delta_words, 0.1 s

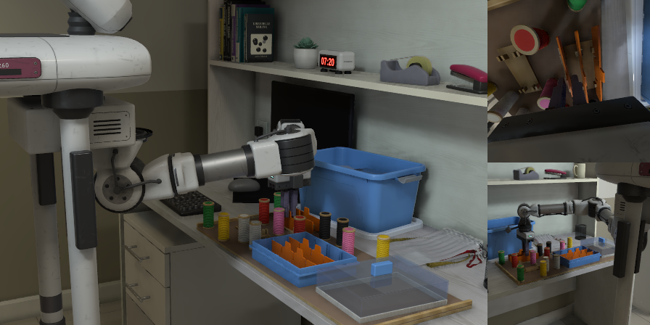R 130 518 1727, 1 100 0, 88 -1 48, 13. Base. Camera 579, 0 22 98, 100 -1 0

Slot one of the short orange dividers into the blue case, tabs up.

R right 0 close 2
